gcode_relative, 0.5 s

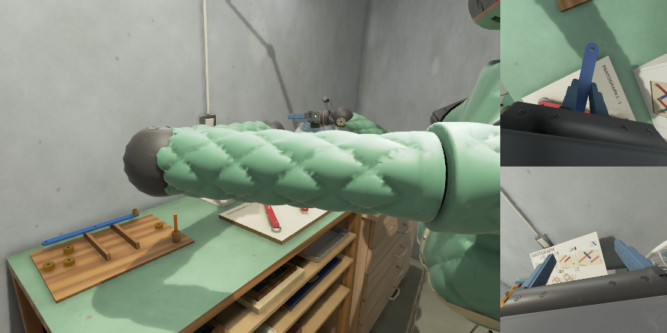R 624 -668 1182, 100 -3 -7, -5 -97 -23, 110. L 653 -173 994, 31 19 -93, 53 -85 0, 21. Camera 308 676 1345, 35 -89 -28, -93 -37 0

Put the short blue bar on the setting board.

T1 G91 G1 X-0.1 Y-0.1 Z0.0
T2 G91 G1 X-82.8 Y-76.1 Z-15.2 A-0.3 B-0.2 C-8.3 S0.0
